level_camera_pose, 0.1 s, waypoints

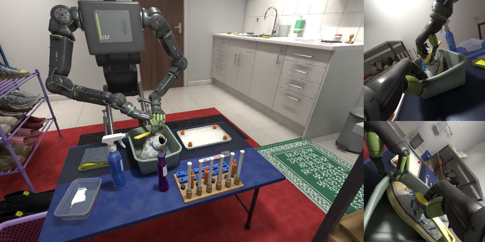R -165 499 820, 22 95 -21, 97 -18 18, 12, tips 25 37 122, 15 67 125, 4 61 124, -12 54 120, -27 59 109. L -165 535 937, -7 82 -57, -37 51 78, 2, tips 15 -40 124, 21 -55 125, 4 -57 126, -12 -60 121, -27 -73 109. Base. Camera 631, 0 47 88, 100 0 0
R459625455522595479597482518012t500500500i500500500m500500500r500500500l500500500 L459634484493582443463551578002t500500500i500500500m500500500r500500500l500500500 B500500500

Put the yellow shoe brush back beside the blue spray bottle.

R459625455523595479596481518001t492535480i505472489m501491496 L459634484494582444462550577003t500501500i500498500m500498500r500498500l500498500 B501500500
